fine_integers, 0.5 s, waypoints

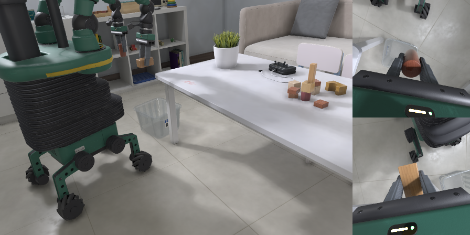R 317 -243 642, -20 4 -98, 17 99 1, 39. L 462 136 644, 0 1 -100, 0 100 1, 38. Base. Camera -541 -1299 985, 63 63 -44, 68 -73 -8
31730,-24284,64215,-2528,-29227,-354,3875,46197,13562,64396,33,-31402,-119,3789,0,0,0

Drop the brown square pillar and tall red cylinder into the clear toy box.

31746,-23954,64371,-2554,-29269,-224,2916,46206,13903,64325,0,-31407,16,2834,3440,9891,-1298
